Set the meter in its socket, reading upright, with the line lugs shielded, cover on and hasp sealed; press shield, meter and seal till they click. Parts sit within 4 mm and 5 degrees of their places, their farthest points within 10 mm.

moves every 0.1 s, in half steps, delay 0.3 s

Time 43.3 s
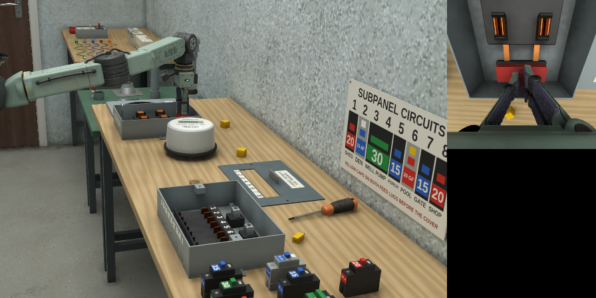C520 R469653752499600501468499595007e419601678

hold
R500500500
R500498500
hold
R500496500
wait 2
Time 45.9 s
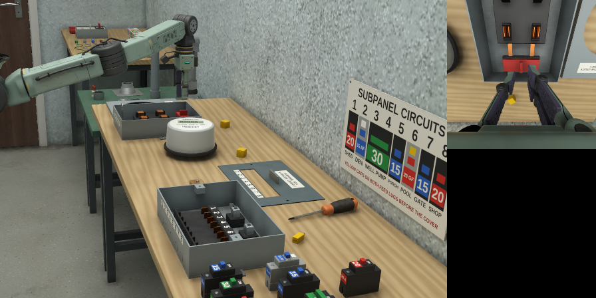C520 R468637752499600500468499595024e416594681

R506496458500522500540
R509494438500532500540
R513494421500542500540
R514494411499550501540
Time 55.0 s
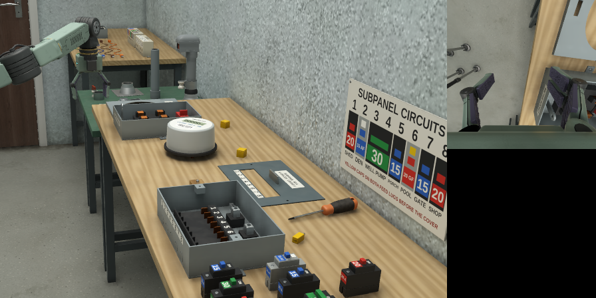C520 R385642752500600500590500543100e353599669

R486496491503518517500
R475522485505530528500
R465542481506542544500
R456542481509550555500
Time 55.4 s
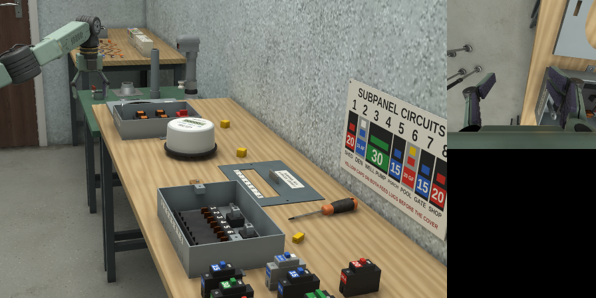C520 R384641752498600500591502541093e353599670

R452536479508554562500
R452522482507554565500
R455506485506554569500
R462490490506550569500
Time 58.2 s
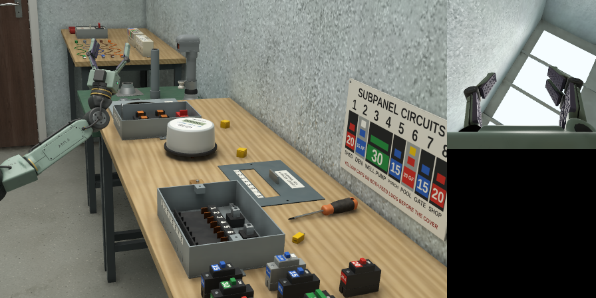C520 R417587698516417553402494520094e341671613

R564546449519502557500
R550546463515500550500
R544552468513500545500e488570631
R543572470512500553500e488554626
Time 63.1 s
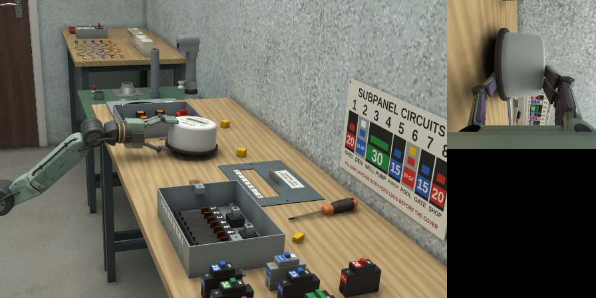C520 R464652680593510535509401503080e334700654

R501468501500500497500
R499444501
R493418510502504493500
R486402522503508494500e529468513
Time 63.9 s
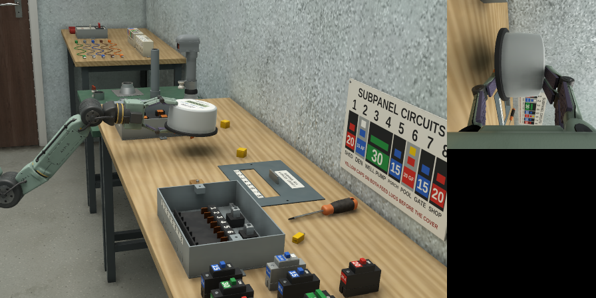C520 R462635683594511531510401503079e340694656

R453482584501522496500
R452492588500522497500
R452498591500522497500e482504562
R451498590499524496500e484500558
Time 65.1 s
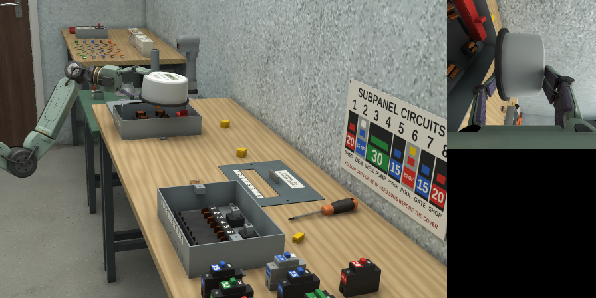C520 R435625732598511482511401498079e337686693

R475530543499510499500
R485522525500506497500
R491512514
hold
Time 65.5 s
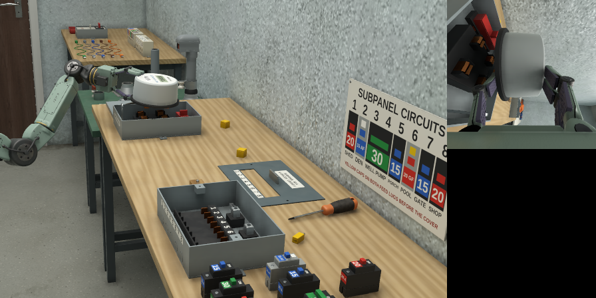C520 R427631746594511469510401497079e333681704

hold
hold
R499496499497500497500
hold
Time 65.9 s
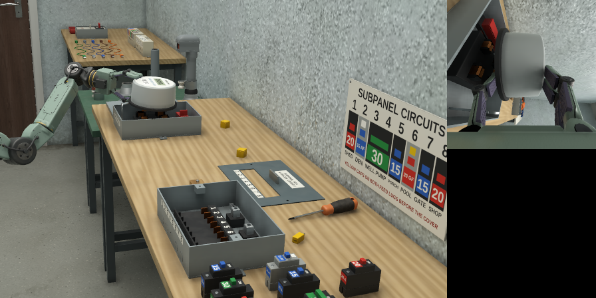C520 R426633749594511467510401496079e332681706

R499500499
R500508500
R500516500
R497522500
R497520500
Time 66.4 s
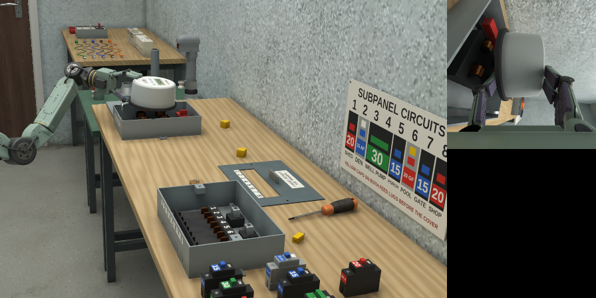C520 R426633749594511467510401497079e332681706

R497514500
R499508499
hold
R500498500
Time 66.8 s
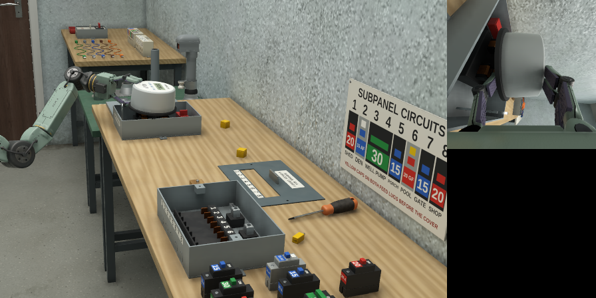C520 R426638749594511467510401497079e330683705

hold
hold
hold
hold
hold
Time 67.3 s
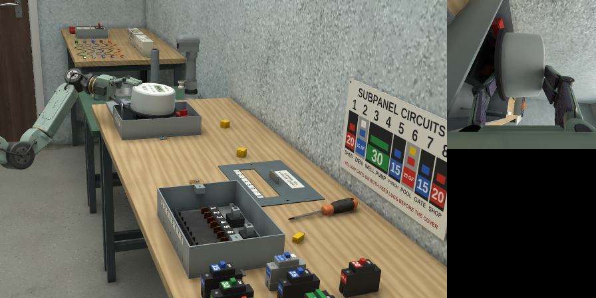C520 R425639749594511467510401497079e330684705

hold
R501496499500500500514
hold
R499498499
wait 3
R499498501501500501500
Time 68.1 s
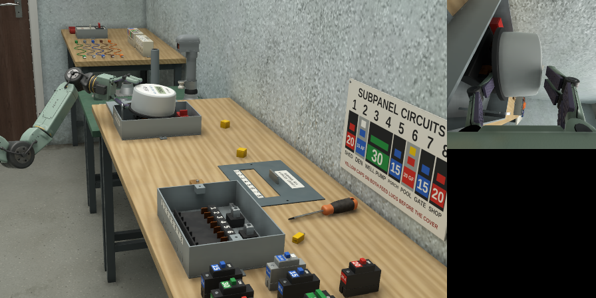C520 R426639748594511467511401497092e330684705

R496500501503500506500
R494502503504500513500
R493508501505502517500
R494512503507502518500
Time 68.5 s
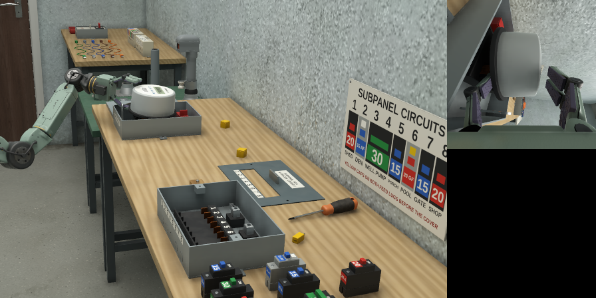C520 R426639749594512467511401496094e330684705

R494518503507500518500
R491512503508500520500
R486500505508500523500
R482478507508500523500
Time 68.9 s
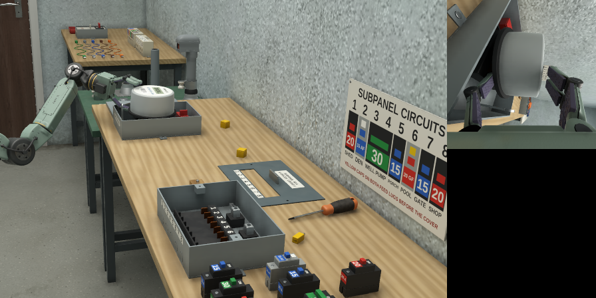C520 R425641749592523467522403492094e330681707

R483458505507500518500
R487448504505500514500
R491460503503500509500
R496476501501500504500
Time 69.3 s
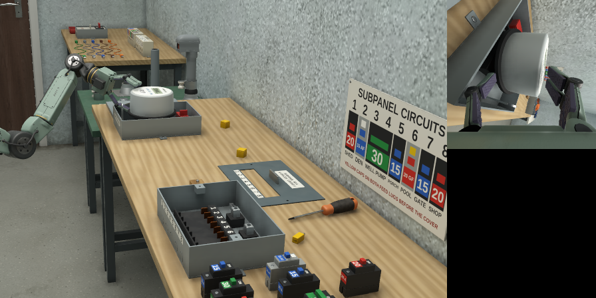C520 R422640750587538469536408487094e330677711

hold
hold
hold
hold
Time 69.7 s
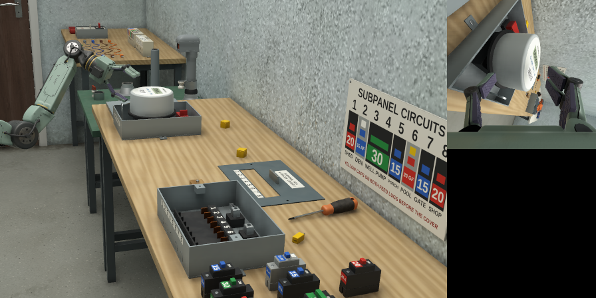C520 R420632750585543470541410485094e332669715

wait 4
R499494499501496504460
R494488497501490507460
R489474494503482511460
R486468494503474514460e513488493
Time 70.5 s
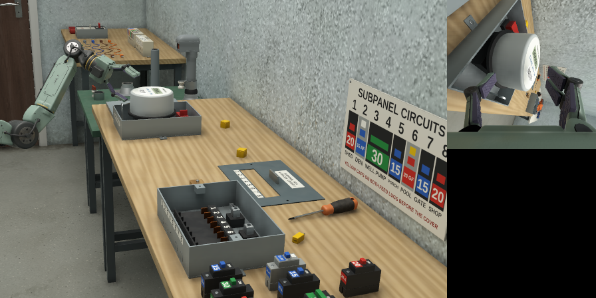C520 R420632750585543470541410485094e332669715

R490464493503470517460
R499468490503470520460
R516476490501470521460
R528484489501472521460
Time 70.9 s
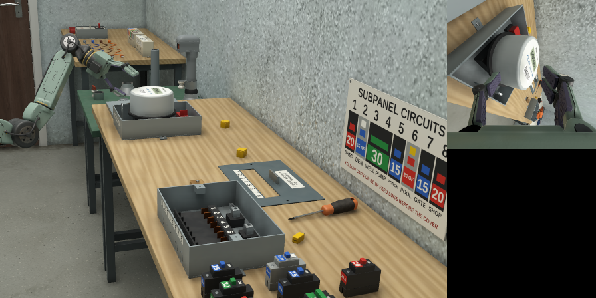C520 R418628750584550480549413489075e333667714

R543494489500474520460
R548500489500476520461
R554502490498476518500
R554504490498476518500
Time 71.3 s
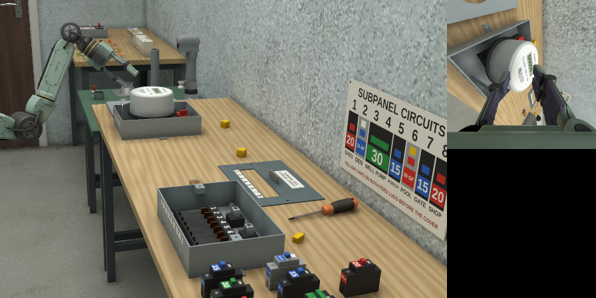C520 R421623748579562498562421500039e337660713

R554504490498476518500
R553504488498478518500
R545506489498480516500
R537512492500484511500
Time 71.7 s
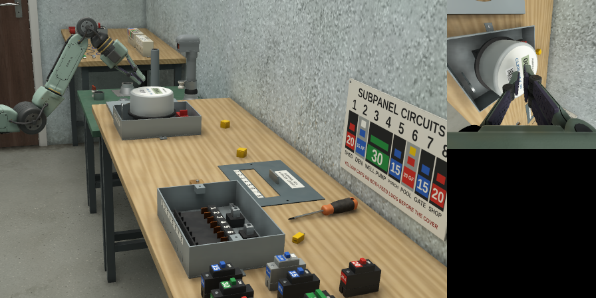C520 R431623746569572510571431513003e342651710

R521524496500490506500
R510534499
R503538500
R500538500500500500500
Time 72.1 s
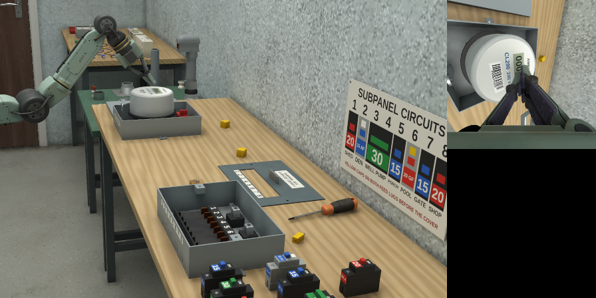C520 R440625744558580518576439524000e347640706

R499538499
R500550500
R501560501
R501568501
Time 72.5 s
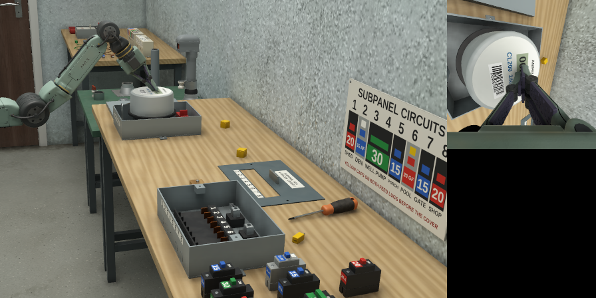C520 R442629743558579520575439525000e347644705

R501570501
hold
hold
R501554501493500515535
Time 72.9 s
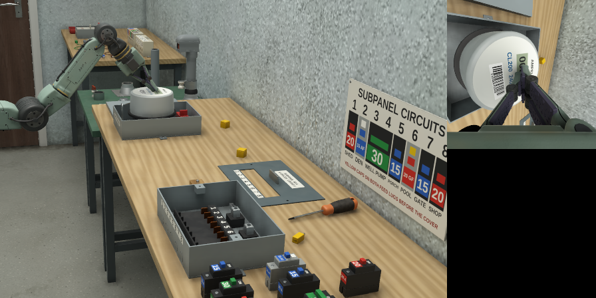C520 R442630743561576521572435524000e346648705

R501536501
R503502503
R504466507
R494442523
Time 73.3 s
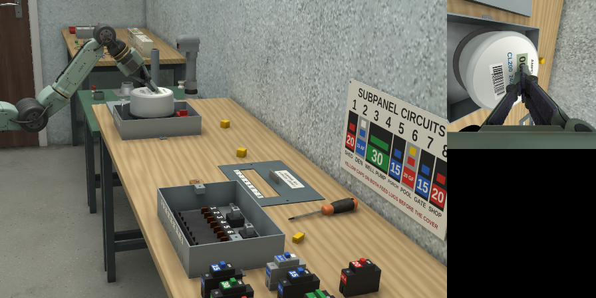C520 R441630743561576521572435524001e346648705

R477440542501500499500
R461462577
R450480604500500497500
R442490621500500497500
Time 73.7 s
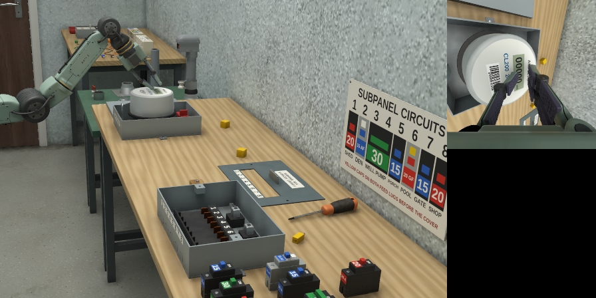C520 R441625745557580519576440526030e347638706

R439498624501500496500
R437520625501500496500
R443542614501500496500
R450574601
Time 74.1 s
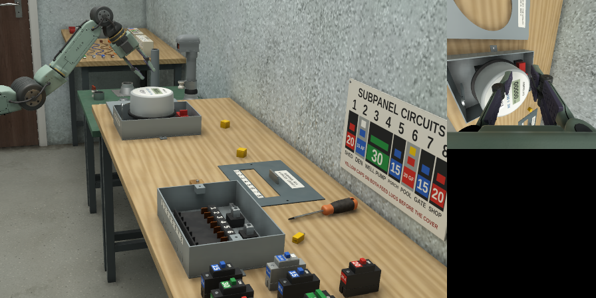C520 R432619764558579519575439525035e341631714

R461596583501500499500
R471608565501500499500
R478598546
R484576529
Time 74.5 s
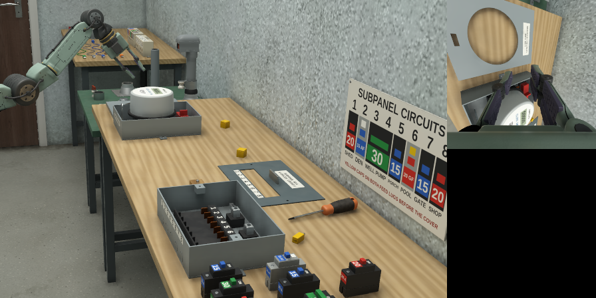C520 R420627787560578520574437525035e332632723

R490546518
R497522508
hold
hold
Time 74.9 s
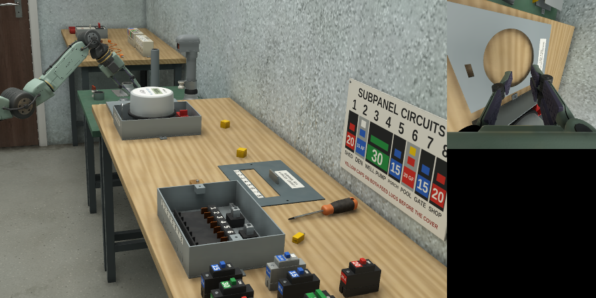C520 R415646798560577520573436524035e327645727

hold
R497514497501500499500
R493528496500500497500e499540493
R487546496e494554491
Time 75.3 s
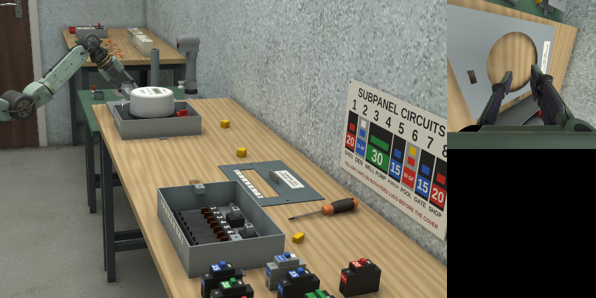C520 R414649799560577520573436524035e327647727

R487548496e493552490
R483540494
R478524491500500500500
R462510487
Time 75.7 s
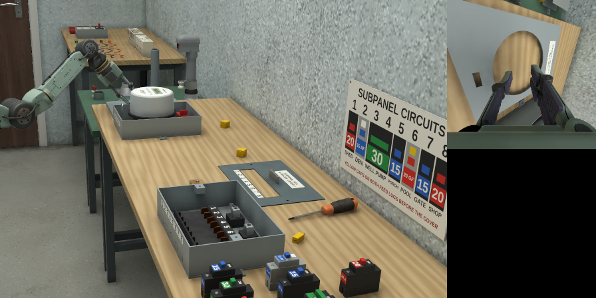C520 R413655798561576520572435524035e326653726

R448504484
R437504481
R432502479
R431502478
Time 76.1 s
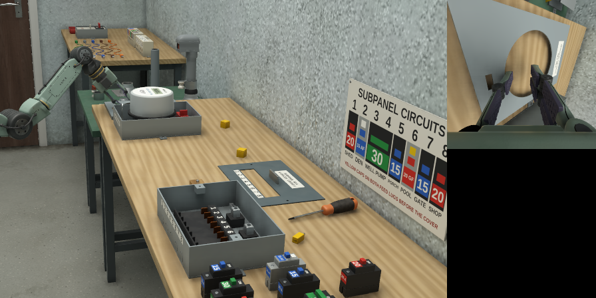C520 R407659796562576521572435524034e324663725

R431502478
R431502478
R435500479
R455494488
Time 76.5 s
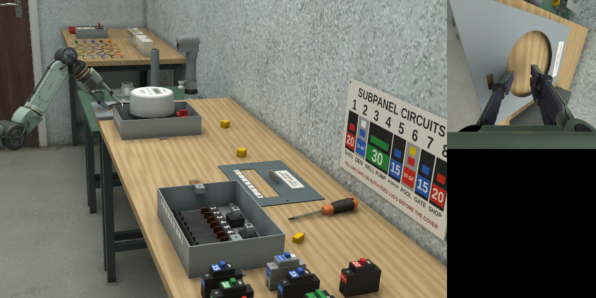C520 R393659792562576521572435524034e318673724

R476486493
R486470494500500497500
R486462491502500493500
R469472483506500486500
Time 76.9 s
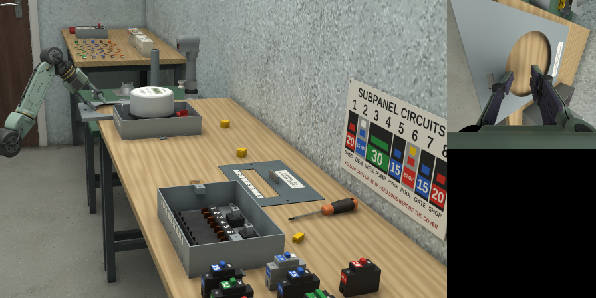C520 R382659788562576521572435524035e314679723

R451490472507500476500
R431502461510500465500e465588453
R423504452513500459500e459598437
R424510451516502454500
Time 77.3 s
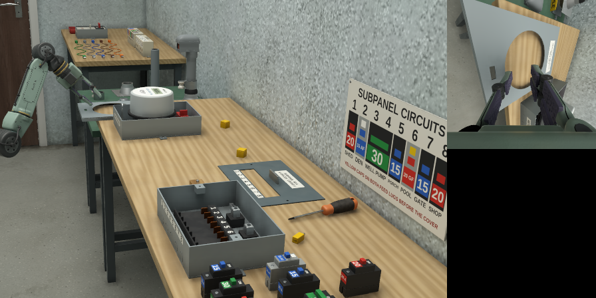C520 R377653785567571523567429522035e313680723

R438516457516502451500
R464530468518502444500
R490540479519502439500
R504552487521502435500
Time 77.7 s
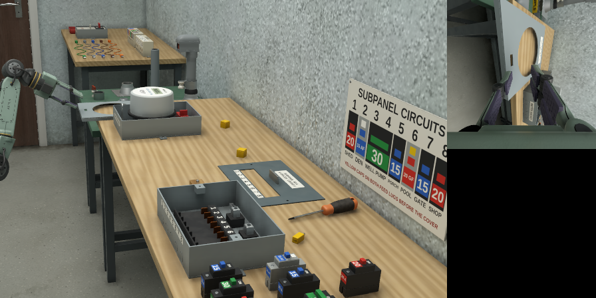C520 R362654776584545529543411514035e304699712

R507552490521500435500
R506550492519500439500
R503542494515498446500
R501532496512498461500
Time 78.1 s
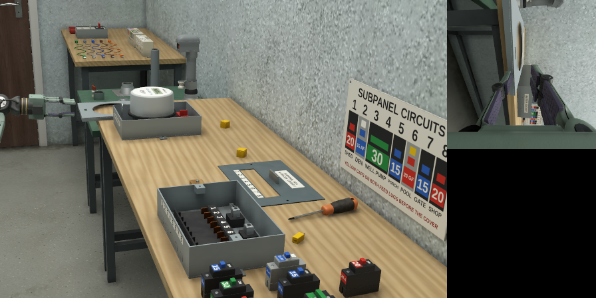C520 R360662772595504531504400501035e291717689

R501522499507498476500
hold
hold
R500500500
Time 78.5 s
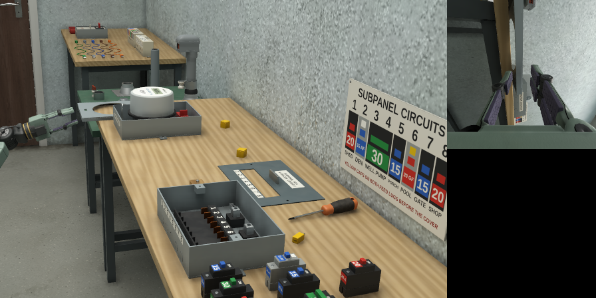C520 R361669770590470530471405490035e281724673

hold
R501500501
R508498503
R520494506499502499500
R532490510
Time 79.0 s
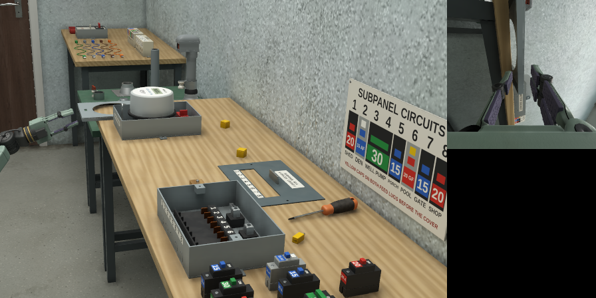C520 R361670771590467530469405490035e280724672

R539486515500502500500
R541486513
R535488513
R528490509
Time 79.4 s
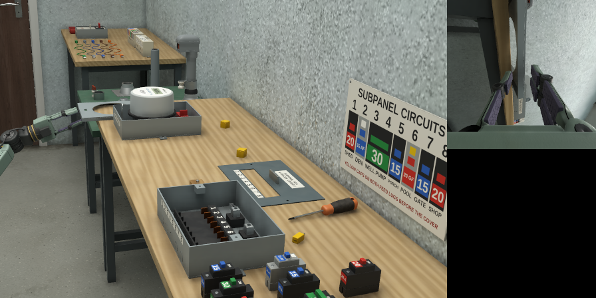C520 R366669772590467529468406490035e283723674

R521492507
hold
hold
R500500500
